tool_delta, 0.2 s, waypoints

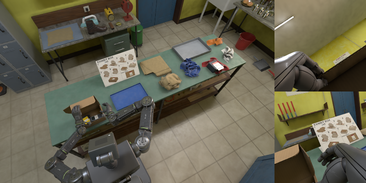R -319 1159 559, -81 52 27, 25 -10 96, 49, tips 13 9 105, 17 70 106, 3 70 105, -11 71 102, -22 69 93. L -515 1130 558, -24 14 96, 5 99 -13, 0, tips 13 -34 104, 19 -44 106, 4 -45 105, -12 -45 103, -23 -44 92. Base. Camera 2177, -1 85 53, 100 1 0

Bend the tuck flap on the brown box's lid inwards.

R500501501500500500501t500499500i500500500m500501500r500501500l498503499 L502492496478500494500t504473485i497517492m500509496r502507497l500501500 B500500500
